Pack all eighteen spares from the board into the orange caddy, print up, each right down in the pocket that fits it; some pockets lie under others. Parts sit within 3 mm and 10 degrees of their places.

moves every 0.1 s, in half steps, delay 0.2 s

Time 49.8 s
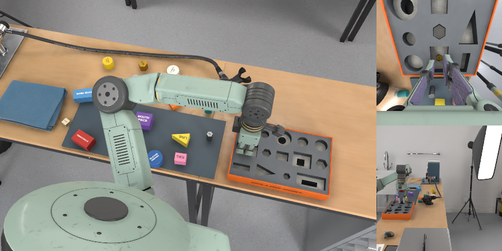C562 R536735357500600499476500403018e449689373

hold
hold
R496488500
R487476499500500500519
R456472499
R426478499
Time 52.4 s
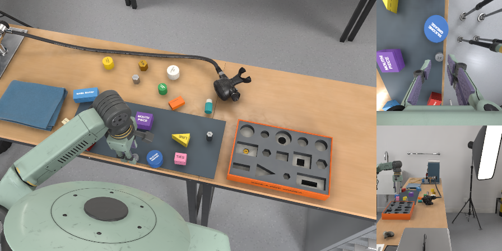C562 R451736354500600500477500403037e385697296

hold
hold
hold
R501508497
R503516497
R501524497
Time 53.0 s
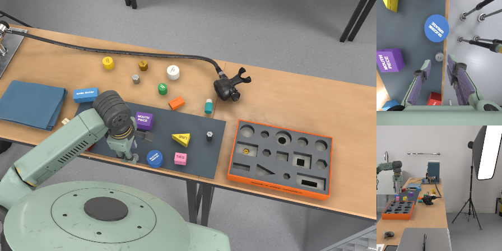C562 R451736354500600500478500402037e385697296

R502524499
R500518500
R500512500
R500506500
hold
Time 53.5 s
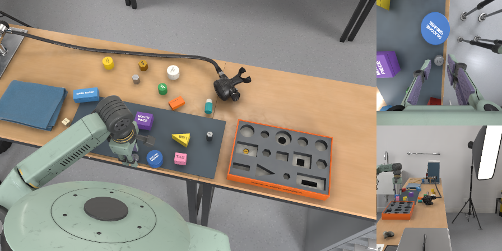C562 R452741353500600500478500402037e384699296

hold
R500500500500500500478
hold
hold
hold
hold
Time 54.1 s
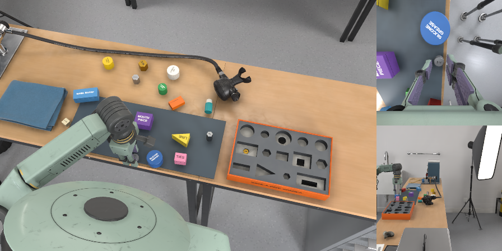C562 R452742353500600500478500402029e384700296

hold
R500496500500500500494
R500488500
R500478500
R500468500
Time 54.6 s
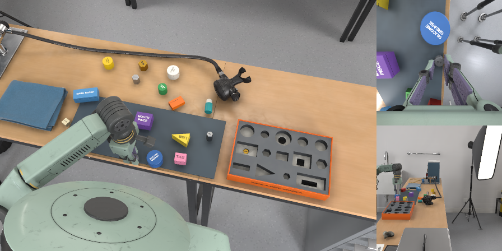C562 R452742353500600500478500402021e384699296

R500468500
R500476500
R500488500
hold
R500498500
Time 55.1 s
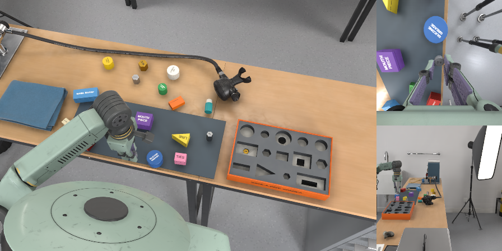C562 R452735353500600500478500402021e385697296

hold
R500500500
R504496500
R513486501
R536476504e517460525
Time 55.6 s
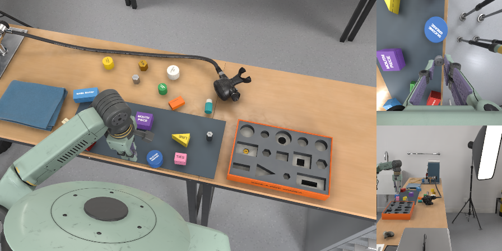C562 R452734353500600500478500402021e385696296

R569474508e527446554
R596476511e531462600
R607484511500502500500e537486632
R611490511e549492640
R616492512e564482629
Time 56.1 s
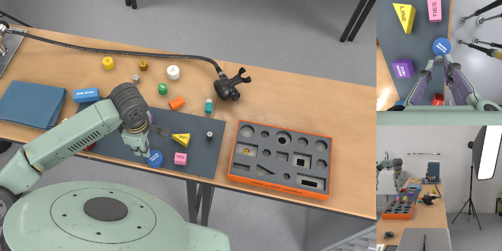C562 R465729355499600500478500402021e390688308

R616494512e574480618
R618492511e586484616
R616494512e594496614
R617494514e603506610
R615494514e607508598
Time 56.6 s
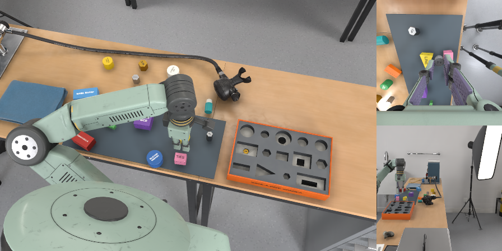C562 R494727358499600500477499403021e407683341

R616494512e614514589
R616494512e614504569
R617494514e616506557
R615494514e616510548
R617496514501502497500e615506536
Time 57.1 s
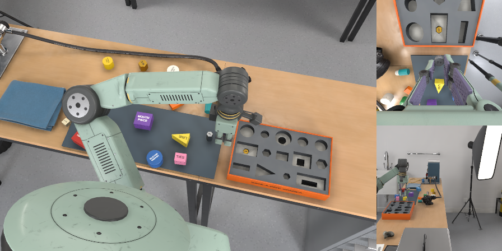C562 R523725361499600499477499403021e436684365

R615498514e610496518
R617500514
R603510513
R583524511
R551530509
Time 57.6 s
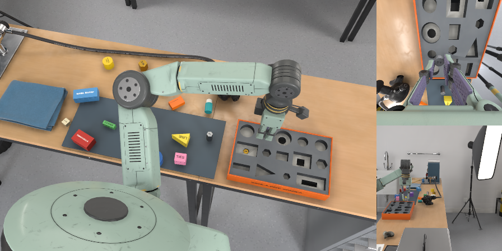C562 R553724364499600499476499403021e466684373

R522530506
R504522505
R499512503
hold
hold
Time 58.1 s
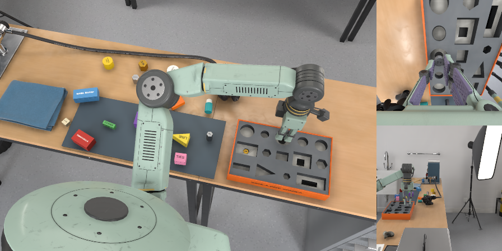C562 R565730365500600500476500403021e477686374

hold
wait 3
R498506501
R498512501499500498500
R498516501
R500516500
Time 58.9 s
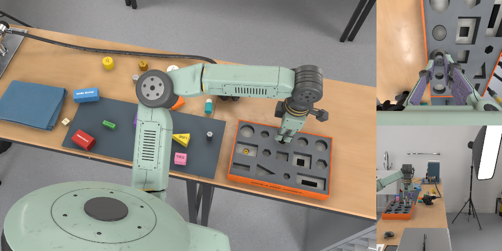C562 R565731365500600500476500403021e476686374

R499516498
R500516500
R498510501
hold
R500500500
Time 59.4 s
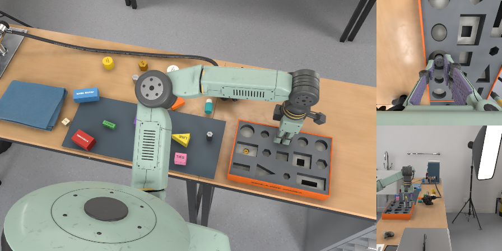C562 R565735365501600500476500403021e475688375

hold
hold
R500500500500500500514
R500500500500500500505
hold
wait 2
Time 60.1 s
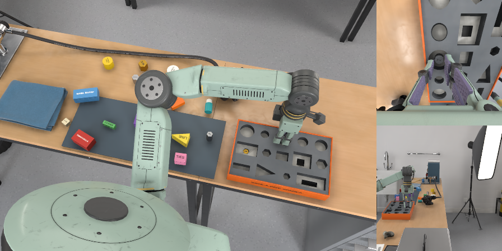C562 R565735365501600500476500403026e475688375

hold
R500496500
R500490500
R500486500
R500488500
R500492500
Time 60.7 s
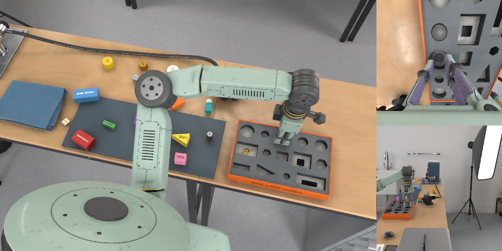C562 R565734365501600500476500403026e475688375

hold
hold
hold
R492490501500496500500
R477480503500490500531
R446476506500482500500
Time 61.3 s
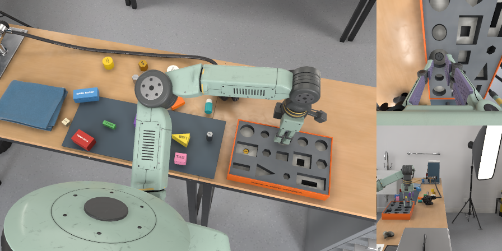C562 R565733365501600500476500403026e475687375

R417480509500476500500
R397488513500470500500e401508497
R389494515500468500500e398528500
R386498514498466501500e397528492
R384500514499466503500
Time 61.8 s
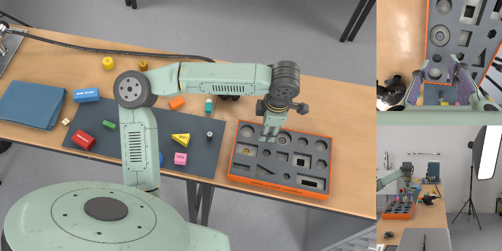C562 R549728367502600500493500400045e460685373

R384500514499466503500
R388502513499468503500
R386502514498468501500e393500441
R384500514498466501500
R384500514499466503500
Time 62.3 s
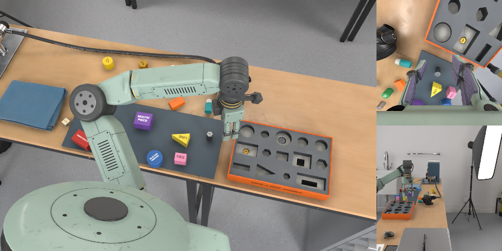C562 R520728370501600501522500402057e432690367

R384502514499466503500
R384502514499466503500
R384500514499466503500
R386500514501468502500e430508412
R384500514500468500500e437492397
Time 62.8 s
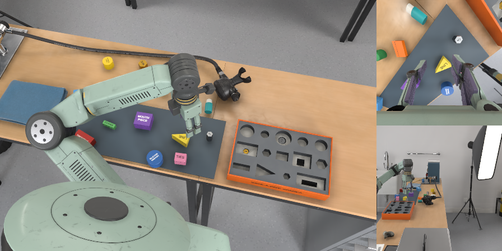C562 R491728374501600500550500413057e408693349

R386500514498468501500e448480394
R386500514499466503500
R386502514499466503500
R386504514501468502500e473502420
R386508514501468502500e482486416
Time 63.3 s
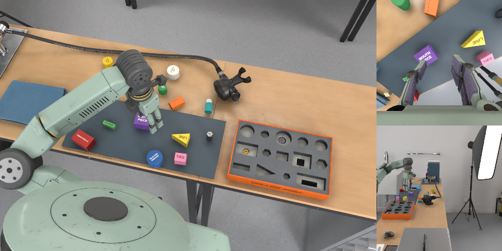C562 R462728377501600500573499431057e392693324

R391510514501468502500e487490427
R413522511501472502500
R434532508501478502500
R465532504501486502500
R487526501
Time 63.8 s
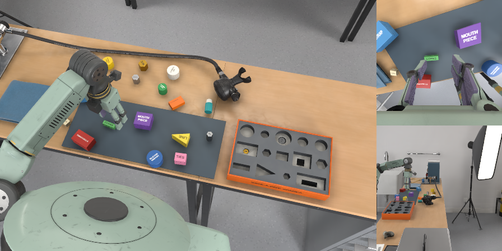C562 R434731380501600500589499454057e387694307

R500514500
hold
hold
R501502502
hold
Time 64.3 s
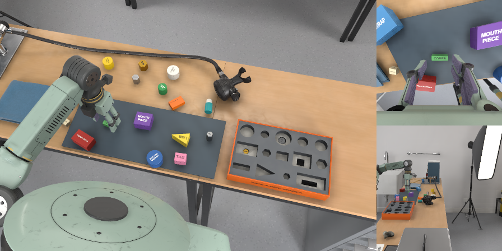C562 R430736380500600500591500460057e386697304

R500500500
hold
hold
hold
R502508499
R503516497
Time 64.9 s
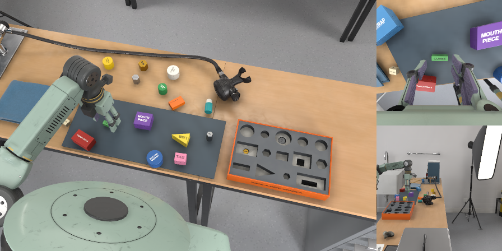C562 R430736381500600500591500459057e386697304

R503524497
R501524497498502501500
R500520500
R500512500
R500506500
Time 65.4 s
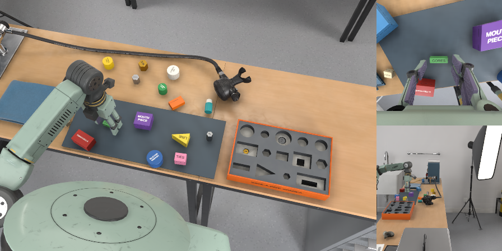C562 R430741380499600500591500459057e385698304

hold
hold
R500500500502500499479
hold
hold
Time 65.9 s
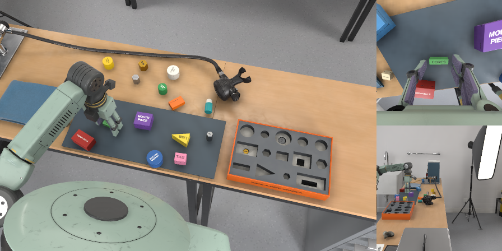C562 R430742380499600500591500459057e385699304

hold
hold
hold
R500498500
R500492500498500501494
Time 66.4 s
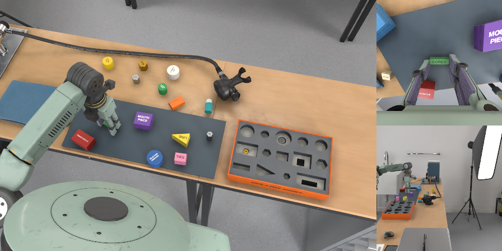C562 R430742380500600500591500459041e385699304

R500482500
R500472500500500500500
R500466500
R500472500
R500482500
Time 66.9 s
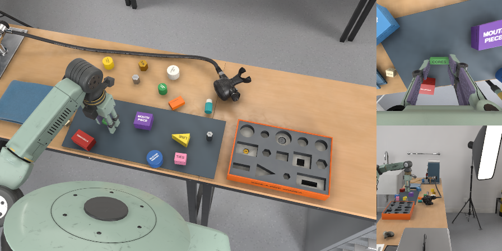C562 R430738380500600500591500459041e386698304

hold
hold
hold
R504486498
R513472495500498500500
R540462487
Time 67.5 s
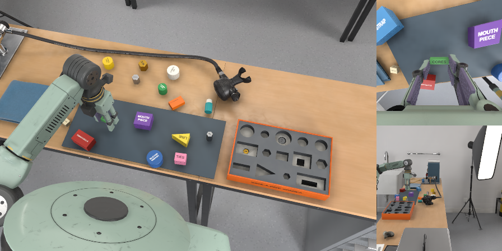C562 R430734380500600500591500459041e386696304

R569464477500496500500
R593470469
R604482463499496498500e516482537
R608494463e513500555
R608500463499496498500e516504567
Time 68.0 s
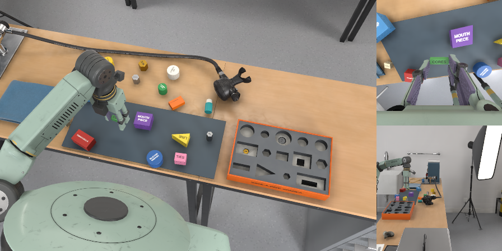C562 R443726376499600501592501461041e390688307

R608500463e522500573
R610500462499496498500e530504585
R612500461e541488580
R610500462499496498500e551480578
R610500462499496498500e560476581
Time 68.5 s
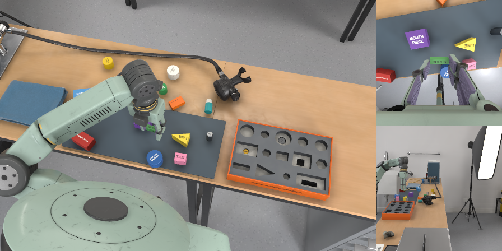C562 R471725366499600501593501464041e395688324

R610500462499496498500e567484587
R610500462499496498500e582498600
R612500461499496498500e592502600
R611500464e602508598
R612500461499496498500e616510594
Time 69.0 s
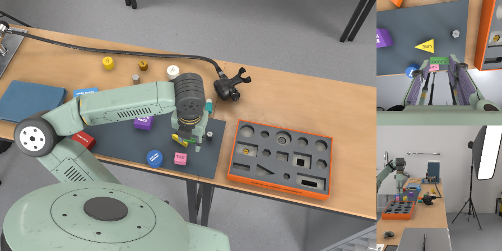C562 R499725356499600501594501467041e411683346

R612500461499496498500e625512584
R610500462499496498500e623502561
R610500462499496498500e627502548
R608500463501496497500e623500535
R611498464501496497500e630508530
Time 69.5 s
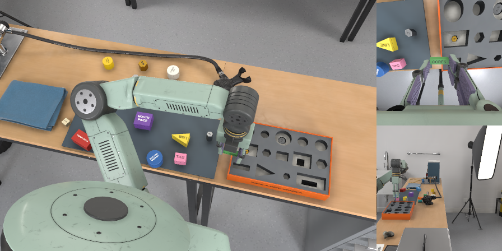C562 R527725347499600500595501470041e441683367

R609500465e627508518
R612500461499496498500e626504505
R608502463e623514498
R608502463501496497500e620516490
R605506466501496497500
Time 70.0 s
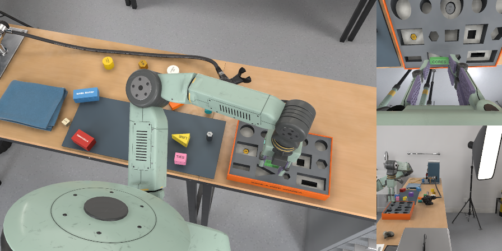C562 R555725337499600500596501473041e474684373

R590512471
R569518477501498497500
R541522489
R516522497
R501514502
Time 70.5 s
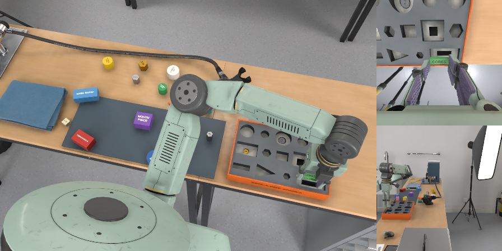C562 R579727329500600500597501476041e500685368

hold
hold
R500500500
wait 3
R501508502
R503516501497500499500
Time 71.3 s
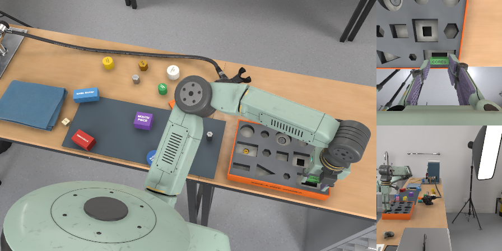C562 R581730329500600500597500476041e501686368

R503520501
R500518500
R500516500
R500516500
R500510500
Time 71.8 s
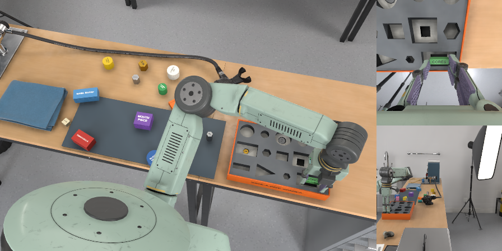C562 R581734329501600499597499476041e501688369

hold
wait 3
R500500500501500502500
R500500500503500503500
hold
hold
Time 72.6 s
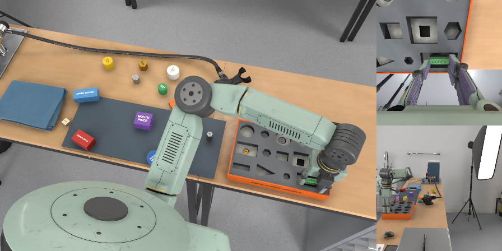C562 R581735329501600499597499476041e501689370

hold
hold
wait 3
R500502500500500500515
R500502500500500500504
hold
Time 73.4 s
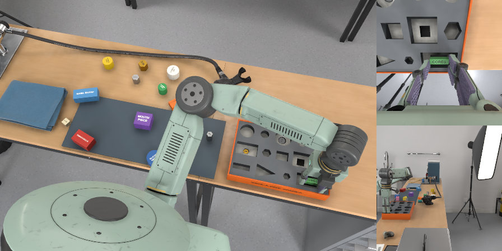C562 R581735329500600500597500476041e502688369

hold
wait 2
R500498500
R500490500
R500486500
R500486500
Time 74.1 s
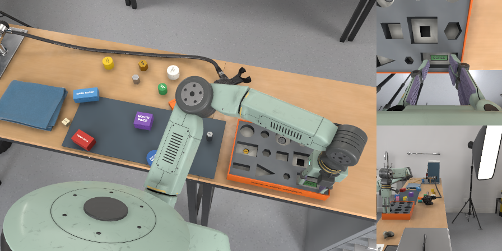C562 R581735329500600500597500476045e501688369

R500492500
hold
hold
hold
R493490503500498500500
R479480507500494500490
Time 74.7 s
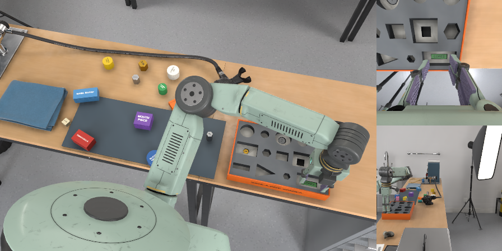C562 R581733329500600500597500476045e501687369

R448478516500490500500e453494513
R420482525500486500500
R400488531498482501500
R395492534499480503500
R390498534501480502500e388508517
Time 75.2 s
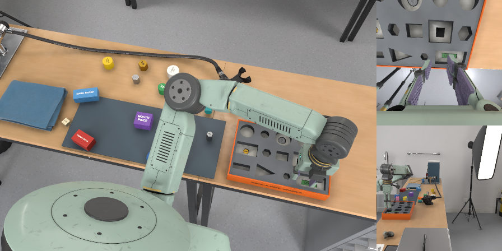C562 R571729332500600500598500482035e492686371

R389502536501482502500
R389502536499482503500
R387502535499480503500
R389502534499480503500e381526490
R390502534499482503500e387534485
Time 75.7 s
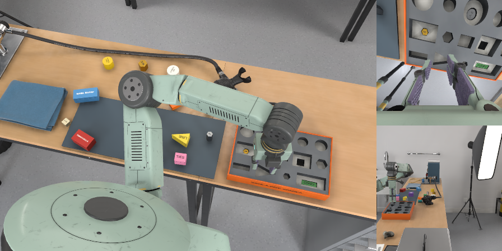C562 R544728340500600501600500499035e463688374

R391502535499482503500e382532474
R387502535501480502500e371510446
R390502534500480500500e371506431
R389500534499480503500e375500416
R389500536499480503500e382494402
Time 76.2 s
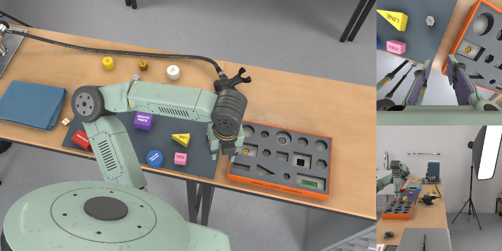C562 R516729349500600500599500516035e431694368

R389502534499482503500e393492391
R389502534500482500500e404494382
R391500535500480500500e422504392
R391500535501480502500e437500392
R391502535501482502500e449492389
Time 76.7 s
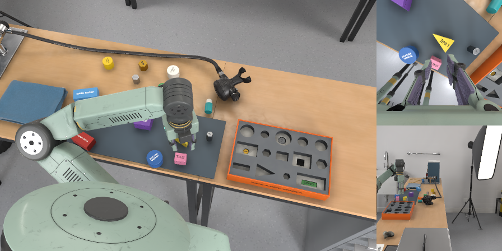C562 R487729357500600500595500532035e402694342

R390502534501482502500e459492394
R389500534501480502500e469504411
R389502534501480502500e479496415
R391502535501482502500e486498430
R391500535501480502500e488500442
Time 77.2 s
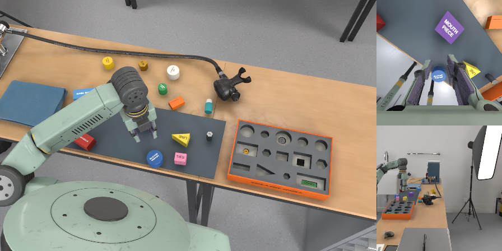C562 R459729366500600500588500548035e389695315

R389502536501480502500e496490445
R389502536501480502500e500486454
R389500536501482502500e498496470
R391500535501482502500
R391504535501480502500
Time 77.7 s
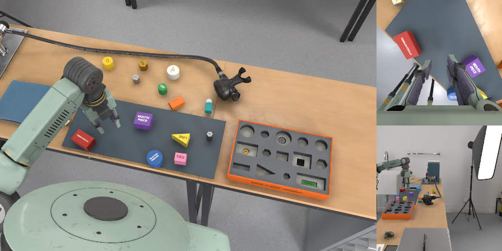C562 R431730374500600500578500563035e387693300

R391508535501480502500
R397514535501482502500
R415524530501484502500
R438532522501488502500
R467534514501492502500
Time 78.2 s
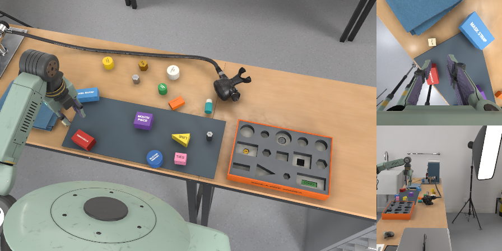C562 R403731383501600499566500575035e386696298

R490528507
hold
R501504502
hold
hold
